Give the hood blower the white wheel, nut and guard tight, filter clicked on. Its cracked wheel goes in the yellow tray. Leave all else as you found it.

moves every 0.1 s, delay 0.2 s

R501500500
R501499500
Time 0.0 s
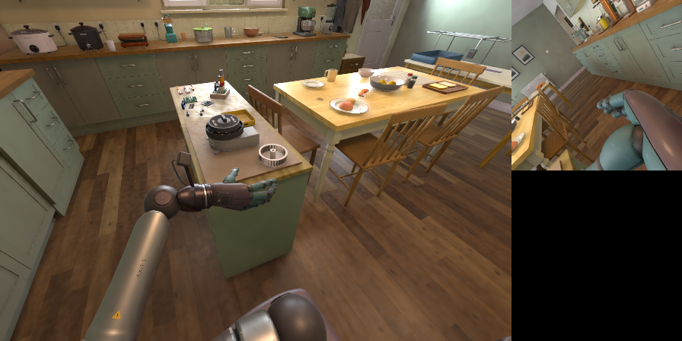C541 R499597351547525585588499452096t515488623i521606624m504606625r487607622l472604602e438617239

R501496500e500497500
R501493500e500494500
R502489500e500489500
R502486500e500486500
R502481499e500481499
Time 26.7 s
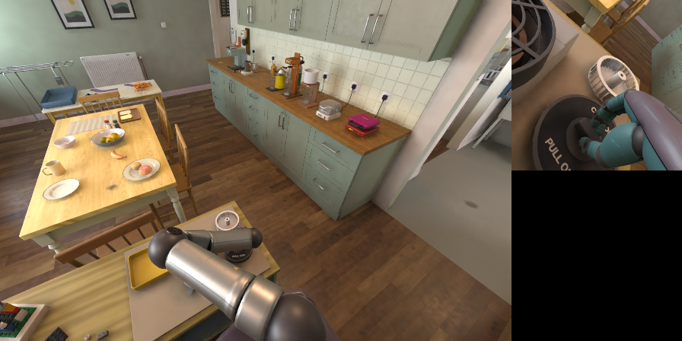C541 R480734378500600500447500585015t524534624i522567625m509561624r490543556l478542551e444626315

R496450496500533500500t495495500i501498500r500500504
R488452492500543500500m498500501r500500504l500500503
R475461485500549500500r500500502l500500502
R463470477500551500500t499501500r500500502
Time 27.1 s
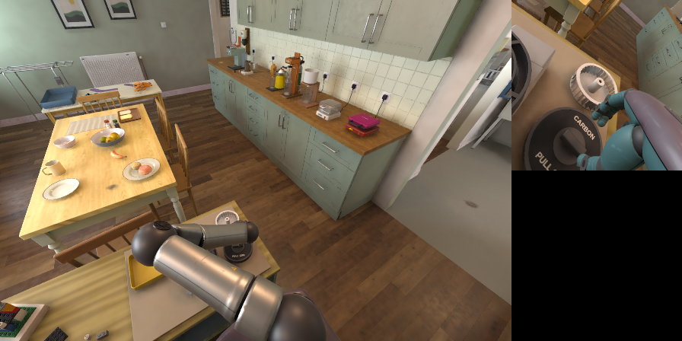C541 R480718378500600500467500594049t517515625i523580626m508577625r490541562l479540557e442609309

R453482471500552500500m499500500
R446491467499553500500r500499501l501500501e503472467
R443498465499553500500r500499501e498491478
R443500465499552500500e495503487
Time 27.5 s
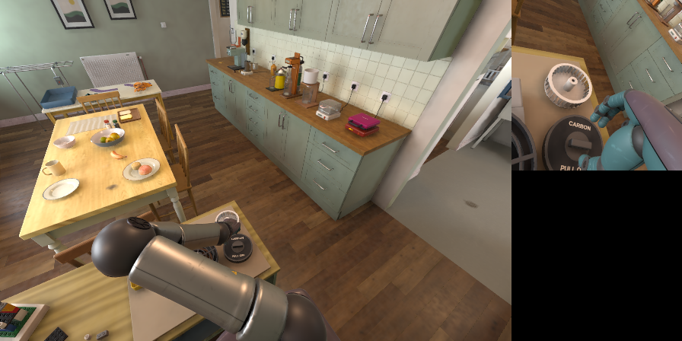C541 R468706372499600501527499596047t515516625i523578626m507577626r490541564l478540558e443586293

R446502467499550499500r500500501
R451502469499546500500r500500501
R461504475499536500500
R473505482499524500500
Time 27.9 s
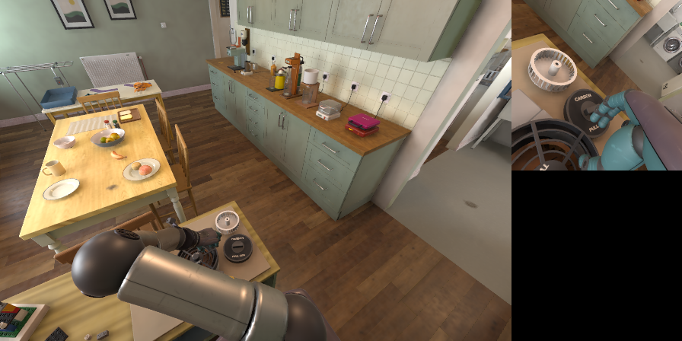C541 R448706360500600501579499561047t515516625i523578626m506577626r490540566l479540559e441585287

R486505490499512500500
hold
hold
hold
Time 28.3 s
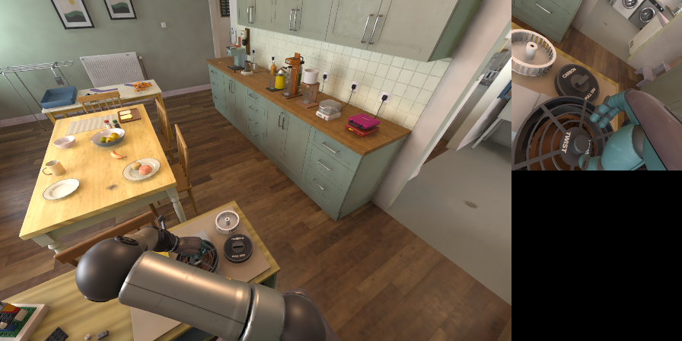C541 R437707353501600501595499530047t515516625i523578626m506577626r490540566l479540559e439592287

R501499500
hold
hold
R501499501
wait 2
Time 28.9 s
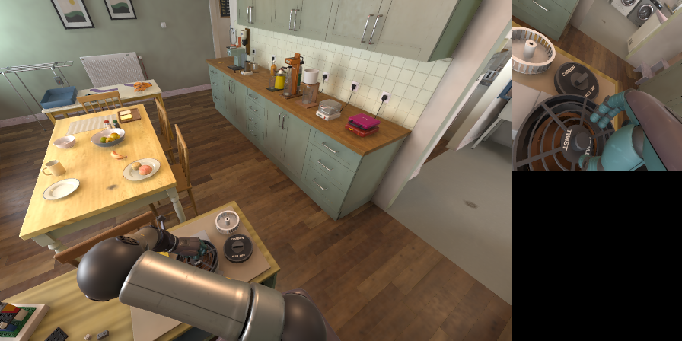C541 R437707353500600500596500529047t515516625i523578626m506577626r490540566l479540559e439592288

hold
R501505500500501500500t500505500i500494500m500495500
R500511500
R500516500t500505500i500494500m500494500
R500518500t500505500i500493500m500494500
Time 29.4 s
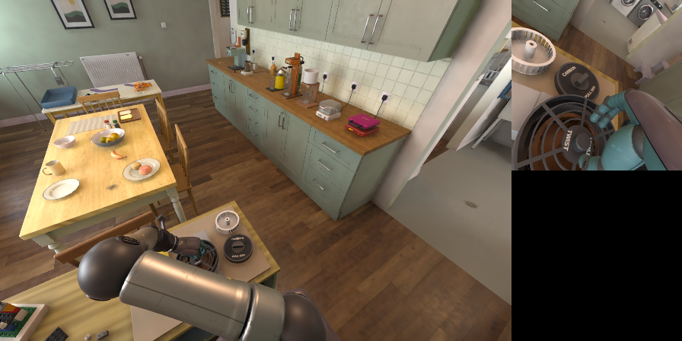C541 R436708353500600500596500529045t515517625i523576626m506577626r490540566l479540559e439592288

R501515500500500501500t500505500i500493500m500494500
R501511499t500505500i500493500m500494500
R502506499t500505500i500493500m500494500
Rt500505500i500499500m500499500
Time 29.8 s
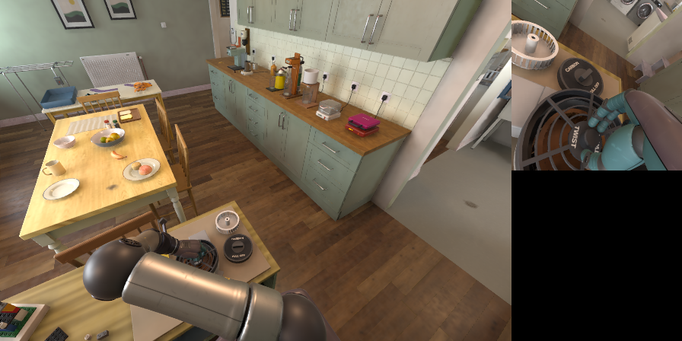C541 R436714353500600500596500529030t515523625i523567626m506569626r490540566l479540559e438597289

Rt500506499i500500499
Ri500494499m500496499
Rt501513496i499488497m500490497r500500498l500500498
Rt502521493i498483495m500486495r500500497
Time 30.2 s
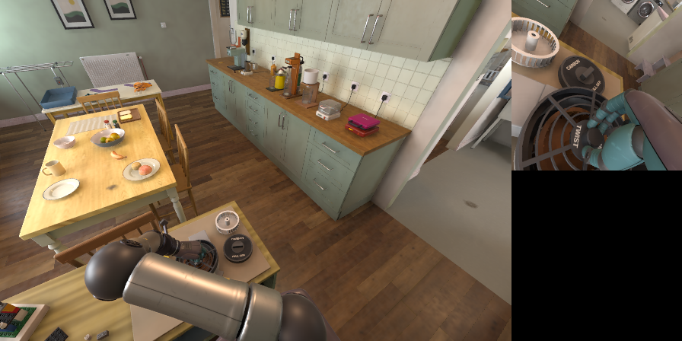C541 R436715353500600500596500528023t515528625i524566626m506566626r490540566l479540559e437598290

Rt502525491i497483494m499486494l501500497
R500500500500499500500r500500497
R500500500500491500500r500500497l501501498
R500501499500481500500t503524491l500500498
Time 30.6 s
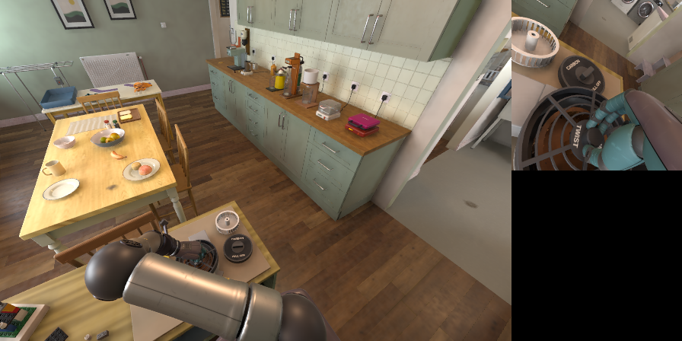C541 R436716353500600500596500528019t515529624i525563626m506564625r490540564l479540557e437598290

R501501499500465500500r500500497l500500498
R501501500500455500500
R500500500500464501500t499524491m501489495r500501497l500501498
R499500500500480501500
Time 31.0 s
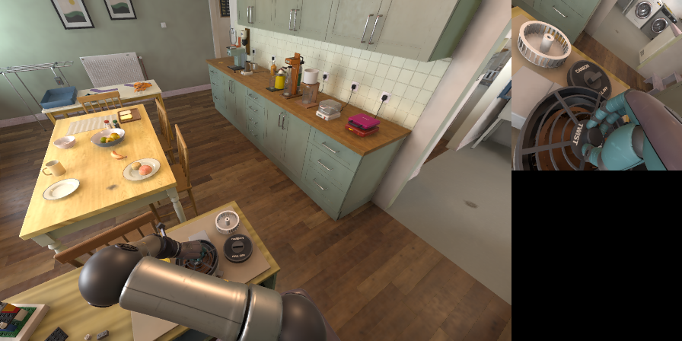C541 R436716353500600500588500547018t518530624i524563626m505563625r490540561l479540555e437597286

Rt495524491i497483494m501491496r500501498l500501498
hold
R499501500500499500500t495524492r500501498l500501498
R499501500500497500500
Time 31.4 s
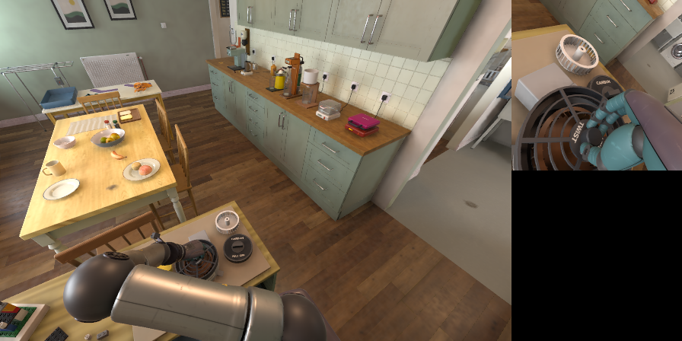C541 R436716353500600500569500572018t520529624i524563626m505562625r490541558l479541552e437594281

R500500500500487500500
R500500500500474500500m501488495r499501499
R501500500500459500500
R501499499500448500500t502524491i497486495m500488495
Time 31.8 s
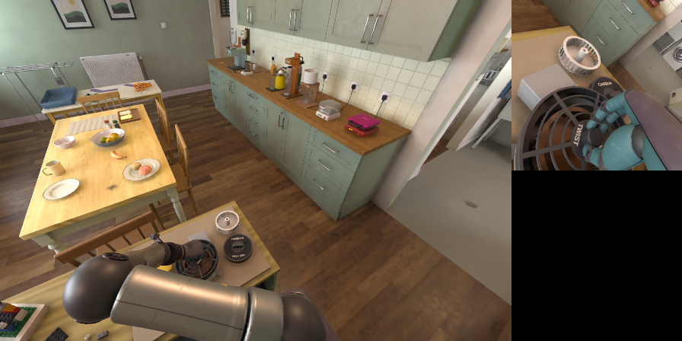C541 R436716354500600500566500575019t515529624i524563626m505564625r490542556l478542551e437593280

R501499499500442500500
R501499499500440500500
R501499499500439501500e490532482
R501498499500439501500
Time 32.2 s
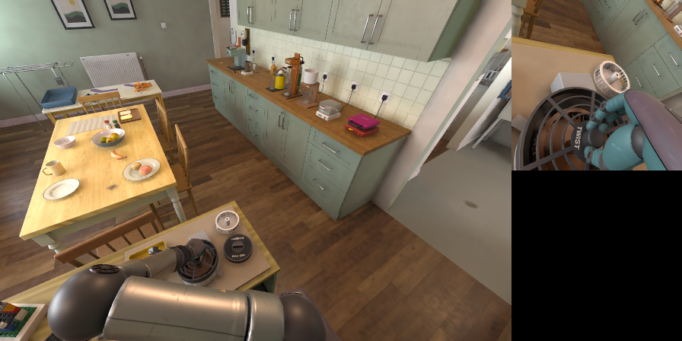C541 R436715354501600500515500599019t513528624i524561625m506564625r490542556l478542551e437593274

R501498499500439500500t504526492r500501500e490542505
R501498500500439500500
R501498500500439501500e496536533
R501498500500439501500t505526491
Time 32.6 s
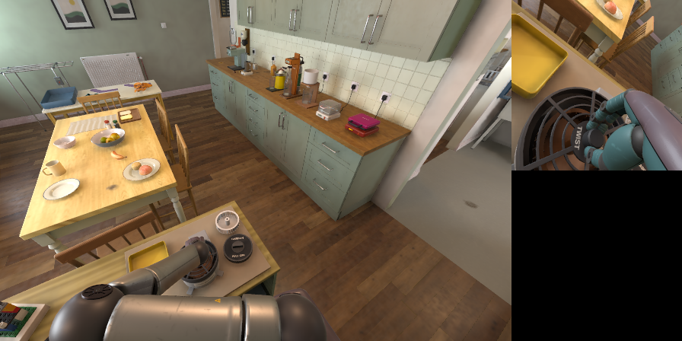C541 R436715354501600500444501583019t513528624i524561625m506563625r490543556l478542551e434604272

R501498500500439501500e502531540
R501498500500439501500
R501498500499439501500e506529536
R501498500499440501500
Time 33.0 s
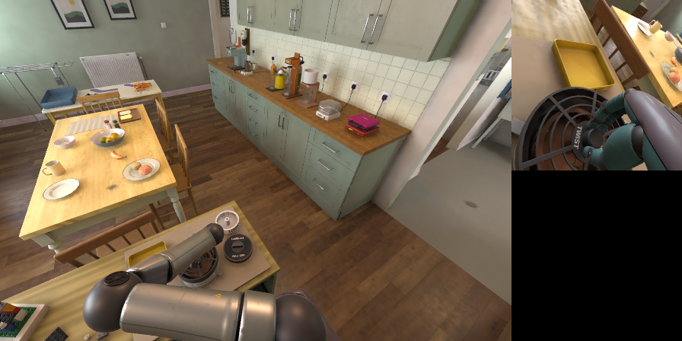C541 R436715353501600500403501522019t514528624i524561625m506563625r490543556l478542551e433615283

R501498500499447501500
R501497500499458501500e505520515
R501496500500474501500
R501494500
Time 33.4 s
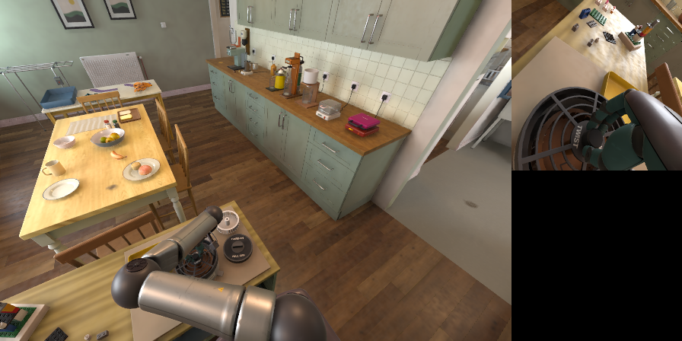C541 R436714353501600500412501453019t515528624i524561625m506562625r490543556l478542551e435625294

hold
hold
hold
R501499500
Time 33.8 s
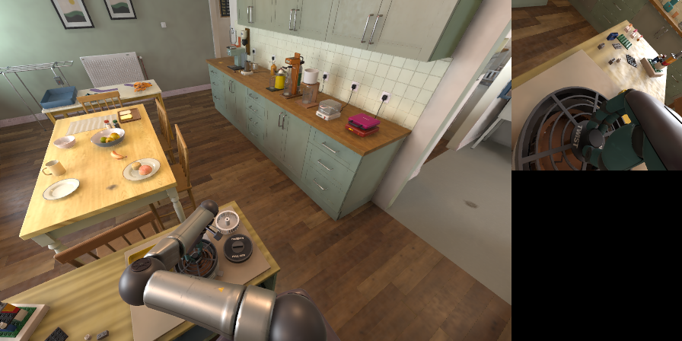C541 R436713353500600501425500434019t515528624i524561625m506563625r490543556l478542551e436628296

hold
R501497499
R499487497500503500500m500490496
R496477493500507500500
R485474481500517500500
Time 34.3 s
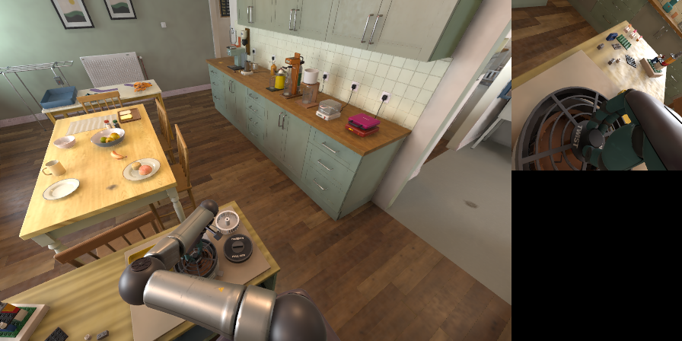C541 R436713353500600500425500434019t515528624i524561625m506563625r490543556l478542551e436628296

R475480468500527500500
R464488455500537500500e492468433
R458495447500542500500e497470421
R455498443500545500500e505471413
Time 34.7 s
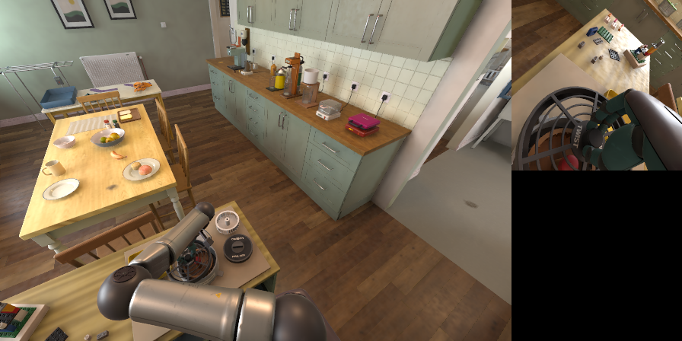C541 R429705346500600500412500453019t515528624i524562626m506563625r490543556l478542551e434619287

R456500444500545500500e513472411
R460508449500546500500e519478418
R465518456500546500500e521486431
R475531469501546500500e517499451
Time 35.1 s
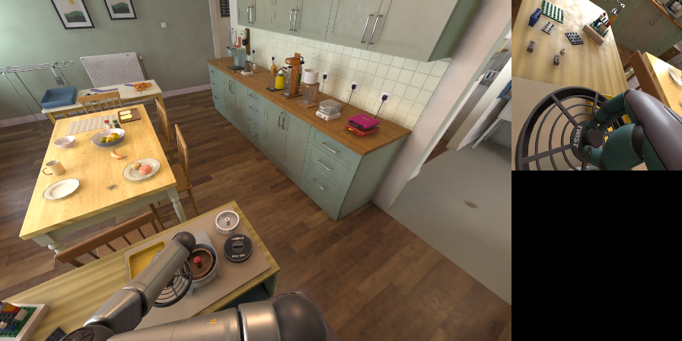C541 R413705327501600500400501506019t515528624i524562626m506563625r490543556l478542551e434608258

R485541481501545501500e511509467
R494548492501540500500e503519484
R499550497501533500500
R501543500501522500500
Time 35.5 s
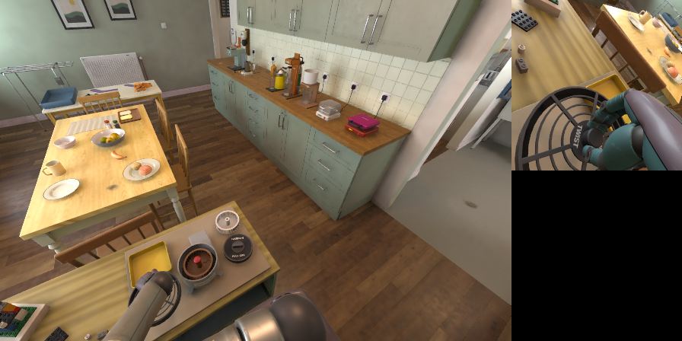C541 R404716316500600499419501559019t515528624i524562626m506563625r490543556l478542551e440606239

R501534500501513500500
R501523500
R501516500
R501508500
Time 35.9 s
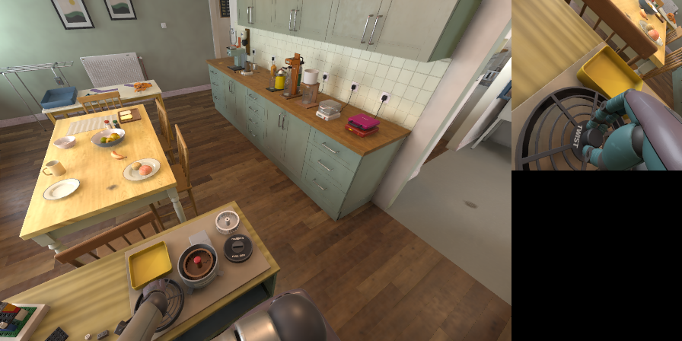C541 R404731316500600500437500578019t515528624i524562626m506563625r490543556l478542551e439615237

R501503500
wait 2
Rt502514496i498493498m500495498
R501501500t500499500i500499500m500499500
R501500500t500498500i500502500m500502500
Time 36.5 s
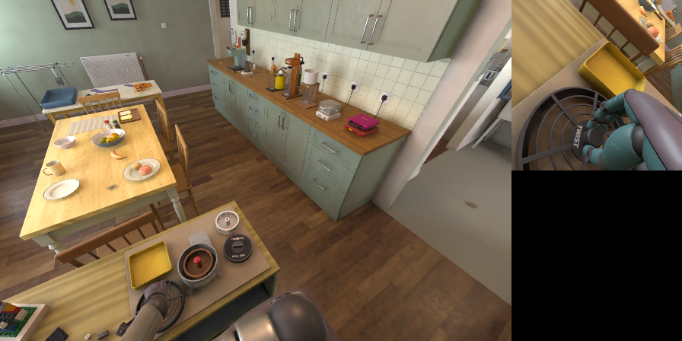C541 R404734316500600500438500579019t515528624i524562626m506563625r490543556l478542551e439619237

R501498500t500496500i500504500m500504500
R501487500500500500500t500491500i500513500m500511500r500499502l500499501
R502475500500503500500t500485500i499519499m500516500r500496504l501497503
R503466502500513501500t500490500i499513499m501512500r500499505l500499504
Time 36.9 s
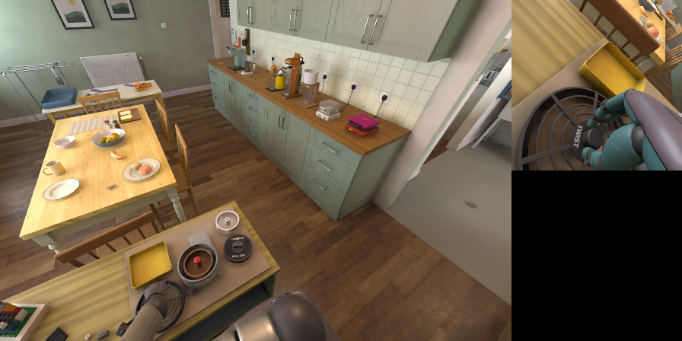C541 R404734316501600500438500578026t515525624i524565626m506566625r490543556l478542551e439619237

R505464504500525500500i500505500r500499503l500499503
R507466508500538500500t500501500m500501500r500501505l501499506
R511469512500548500500t500501500i500499500e502448540
R517474519499554500500e500463544
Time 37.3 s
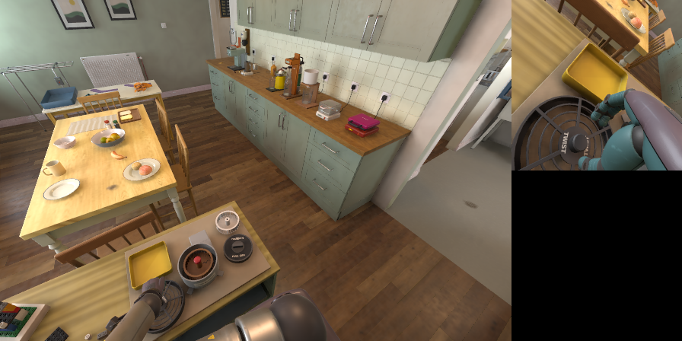C541 R405723317500600500454500589052t515513624i524580625m506580625r490541561l478540555e439605240

R522479525500557500500r500500502e498477544
R527487530499558500500e494493544
R529494532499558499500r500499501e492504545
R530498534499558499500r500499501e491511547
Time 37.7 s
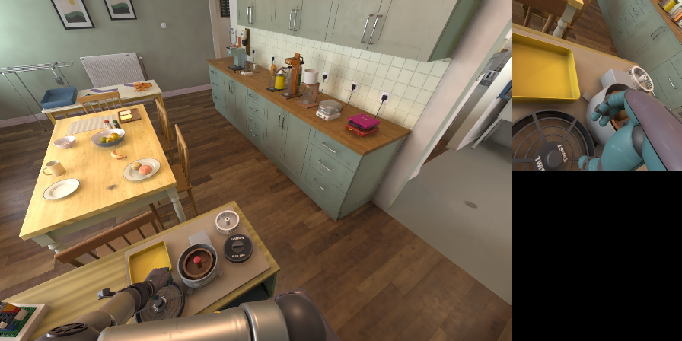C541 R411714324499600500518500598050t515514624i524579625m506580625r490541565l479539559e440590254

R530499534500557499500e492515550
R531500534500557500500
R531500534500557500500
R530500533500557500500
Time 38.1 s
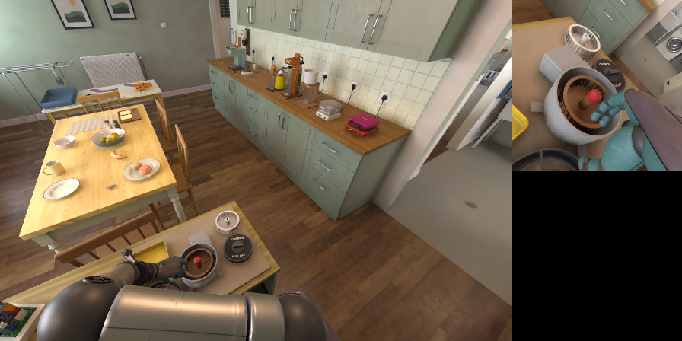C541 R421713336500600500578500562050t515514624i524579625m506580625r490540566l479539559e437592270

R528500532499556500500
R525501528499555500500
R522502523499551500500
R516503516500539500500
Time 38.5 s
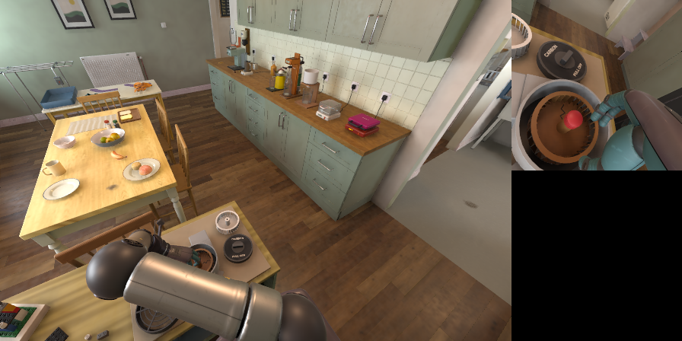C541 R431713347500600500600500496050t515514624i524579625m506580625r490540566l479539559e438599290

R511504510500526500500
R506502505500513500500
hold
hold
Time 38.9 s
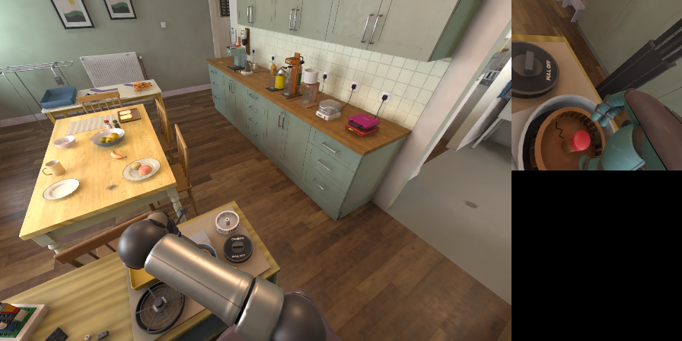C541 R436714353500600500588500452050t515514624i524579625m506580625r490540566l479539559e441604305

R501500500500500501500
hold
hold
hold
Re496506494
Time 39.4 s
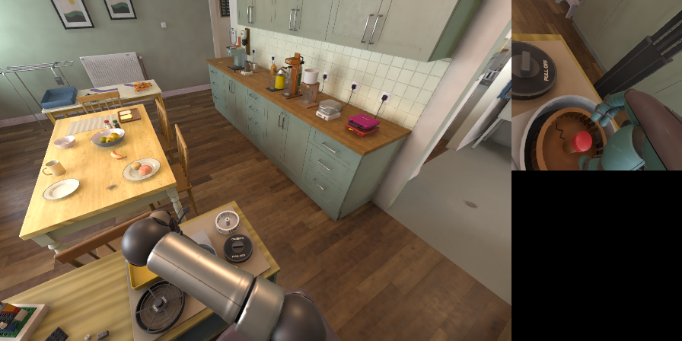C541 R436715353500600500586500450050t515514624i524579625m506580625r490540566l479539559e442604307

Re492511486
R502499499e489516481
Re489518481
hold
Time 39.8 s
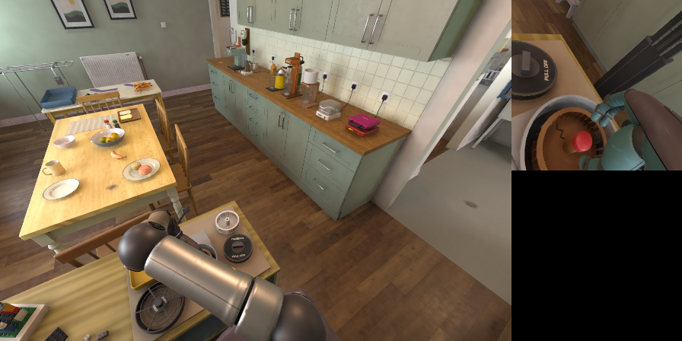C541 R436715353500600500586500450050t515514624i524579625m506580625r490540566l479539559e441605305

hold
hold
hold
R501505500t500505500i500495500m500495500e499507499
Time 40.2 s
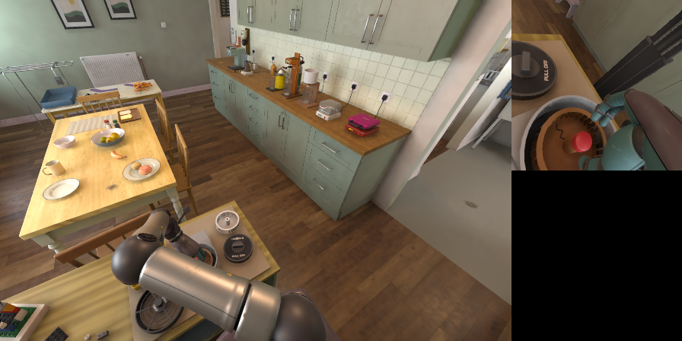C541 R436714353500600500587500450050t515514624i524579625m506580625r490540566l479539559e438609300

R501511500
R501516501t500505500i500495500m500495500
R500517501t500504500i500496500m501495500
R501515500t500504500i500496500m501495500
R501511500t500504500i500496500m500495500
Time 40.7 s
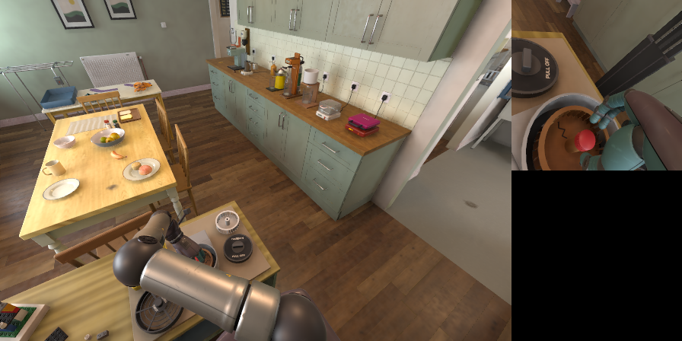C541 R436718354500600500587500450041t515519624i524575625m506575625r490540566l479539559e438613300

Rt500504500i500496500m500495500
Rt500504500i500496500m500495500
Rt500504500i500496500m500498500
Rt500504500i500496500m500501500
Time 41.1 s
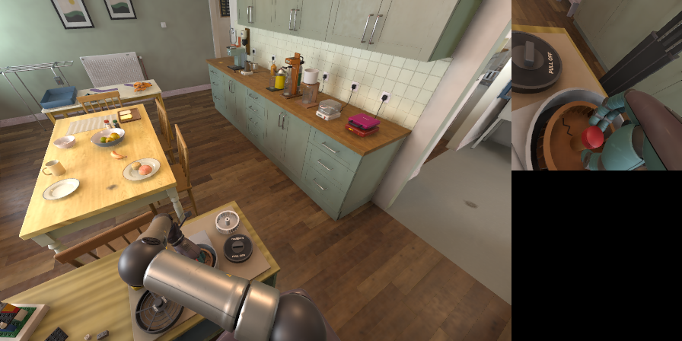C541 R436722354500600500587500450031t515523624i524570625m506569625r490540566l479539559e438616302

Rt500505500i500501500m500501500
Rt500505500i500501500
Rt500501500i500498500m500498500
R502500499500499500500t500508498i499492499m500494498r500500499l500501499
R502501499500491500500t501516494i499488497m499490496r500500497l500500498
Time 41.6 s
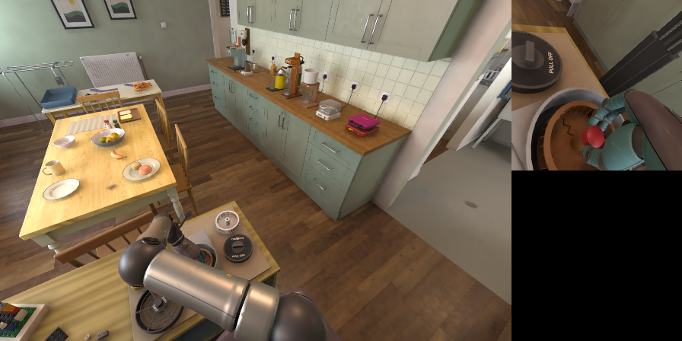C541 R436722354500600500587500450025t515529625i524569625m507569626r490540566l479539559e438616302

R501501499500481500500t502522492i498487496m499489495l501500497
R501501499500465500500r500500497l501500497
R501500499500456500500t501523492i498488497m500489497r500500497
R501500499500464500500t499524492i498487496r500500497l500500498
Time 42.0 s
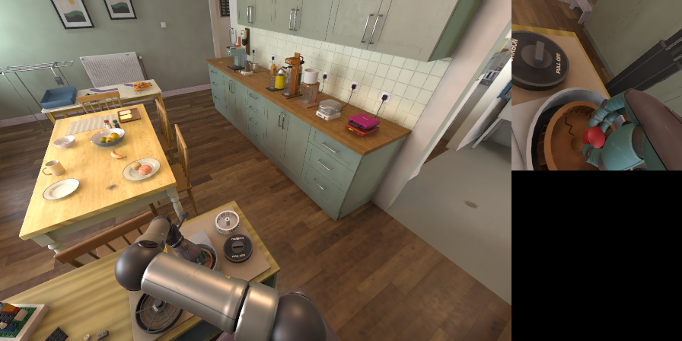C541 R436723354500600500593500463021t517530624i524565625m505566624r490540563l479539557e437616299

Rt497524491r500500497l500500498
Rr500500497l500501498
Rl500501498
Rr500501498l500501498
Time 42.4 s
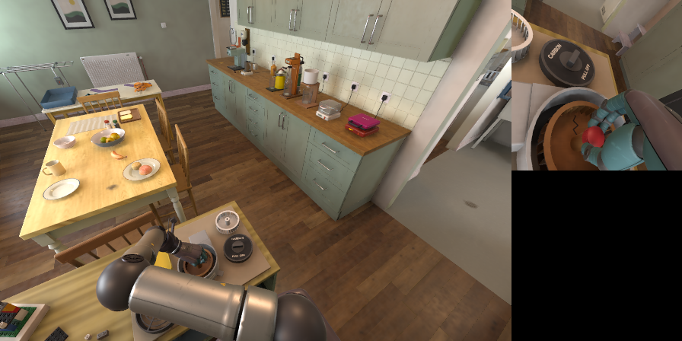C541 R436723354500600499600500500021t518530624i523565625m505566625r490540560l479539554e435613290

R502500499501498500500
R502500499501487500500
R502500499500473500500t498524491i499488496r500501499l500501499
R502500500500457500500
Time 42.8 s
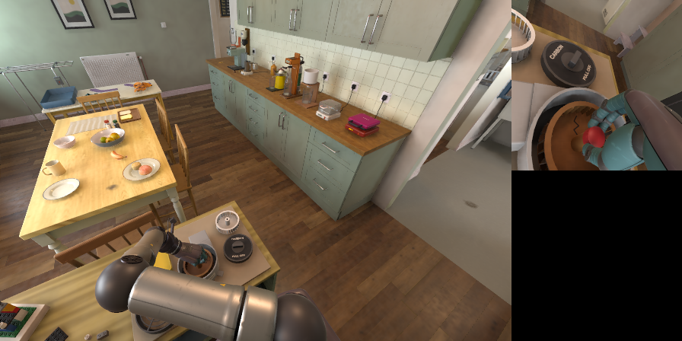C541 R436723354500600500600500502021t516530624i523565625m505566625r490541558l478540552e435613289

R502499500500446500500
R502499499500439500500t501524491i498490497r499501499
R502499499501436500500
R503499500501435500500
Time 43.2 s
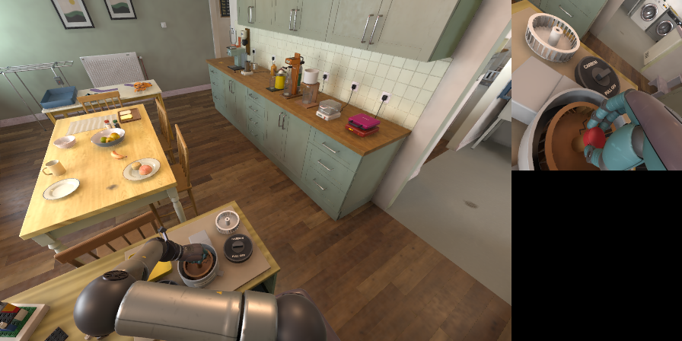C541 R436723354500600499585500553021t513529624i524563625m506566625r490542557l478541551e434609280

R503499500501435500500
R503499501500436500500
R503499501500436500500
R503499502500436501500
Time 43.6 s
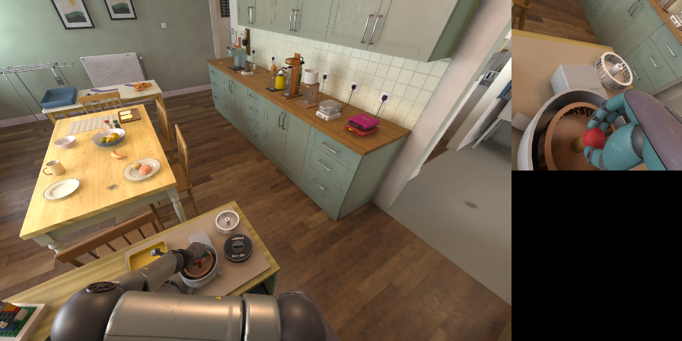C541 R436722354501600500521500598021t513528624i524563625m506566625r490542556l478541551e434602272

R503499502500435501500e503505540
R502498502500435501500e503512542
R502499502500436501500e504518543
R502499503499436501500e505522543
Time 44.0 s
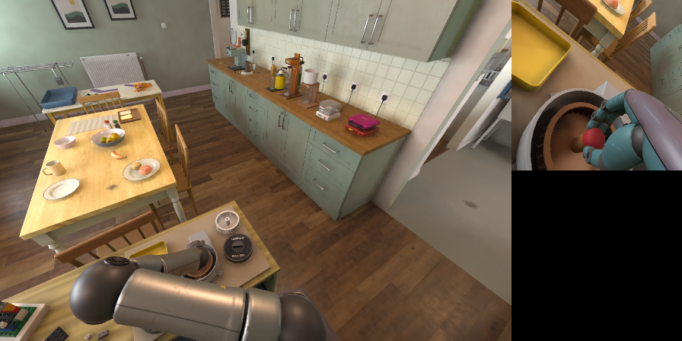C541 R436722354501600500444501583021t514528624i524562625m506565625r490542556l478541551e435600282

R502499503499436501500t502527491i499492498r500501499
R501499504499435501500e506527535
R501499504499435501500e506529530
R500499503499435501500e505530523
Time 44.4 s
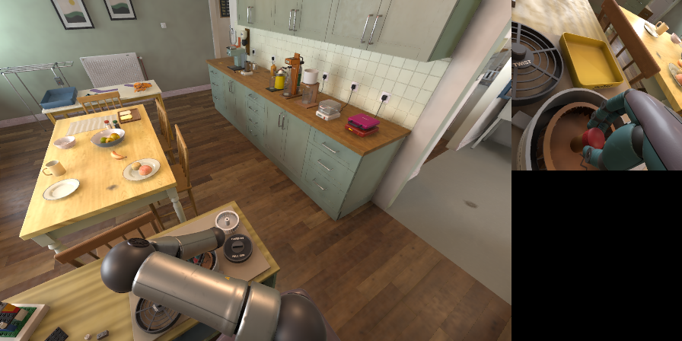C541 R436723353501600500402501518021t515528624i524563625m506565625r490543556l478541551e437606296

R500499503500435501500
R500499503500435501500
R499499502500436501500t499526491i498490497e504528511
R499499502500436500500
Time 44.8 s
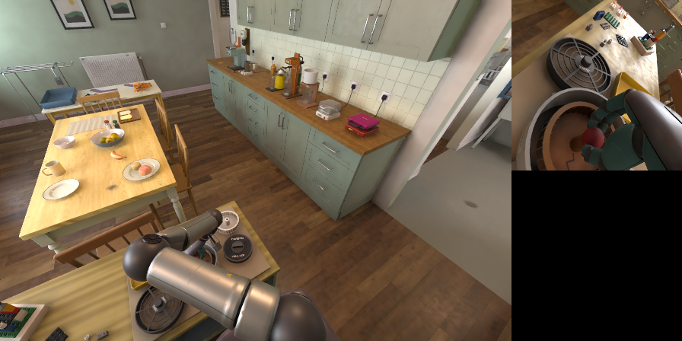C541 R436723353501600501419501442021t517528624i524563625m506565625r490543556l478541551e438617304

R499499501500435500500
R499499501500435500500e498526492
R499499501500435500500
R499499500500435500500
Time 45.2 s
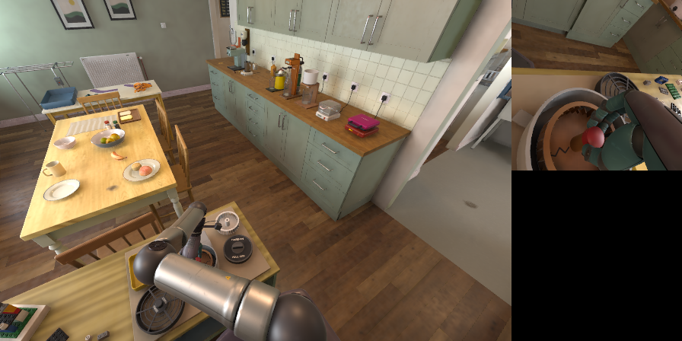C541 R436724353500600501485501401021t517529624i525564625m506566625r490543556l478541551e439627306

R499499500500435500500
R499499500500435500500
R499499499500435500500
R499499499500435500500t498525491i497489496e491514442
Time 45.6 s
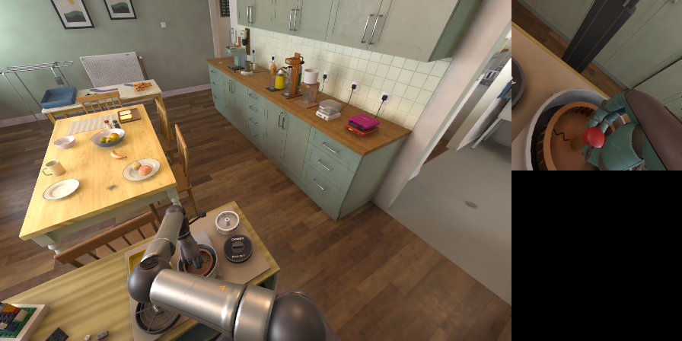C541 R437723354499600500560500420021t516529624i525564625m506566625r490543556l478541551e437633298

R500499499501434500500
R500499499501434500500
R500499499501434500500
R501499499501435500500
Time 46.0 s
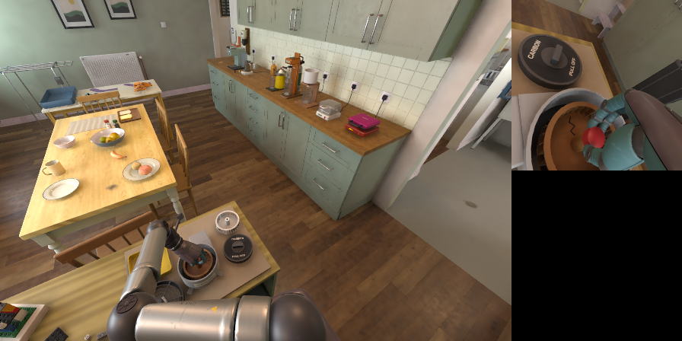C541 R436722354499600499599501488021t515529624i524564625m506566625r490543556l478541551e434637279

R501499499501435500500e508499441
R501499499501438500500
R502499499501441500500
R502499500501447500500
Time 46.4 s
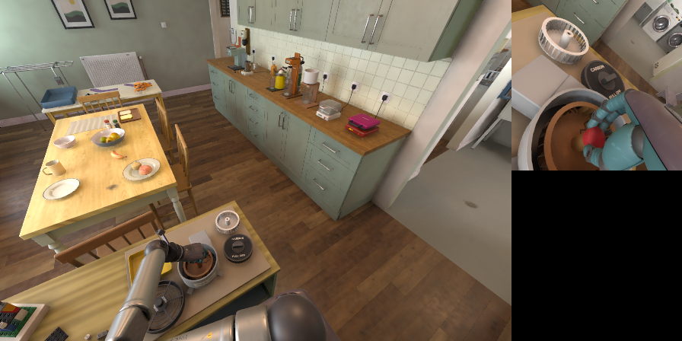C541 R436722354499600499578501563021t515529624i524564625m506566625r490543556l478541551e435638257

R503499500501455500500
R503499501502469500500e493445526
R503499501502484501500
hold
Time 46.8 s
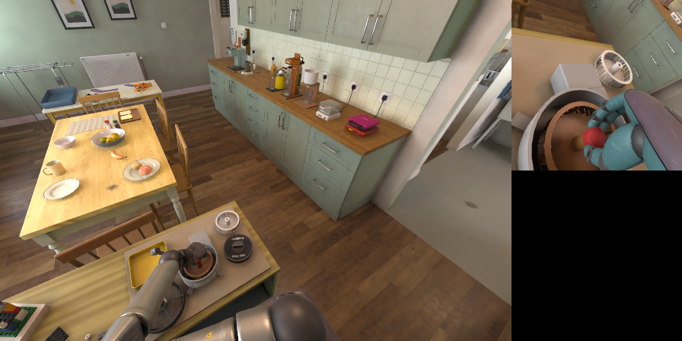C541 R436722354500600498526502596021t514529624i524564625m506566625r490543556l478541551e435626251

hold
hold
Rt501524492i498490497
R503499501t500512497i499495499m500495498
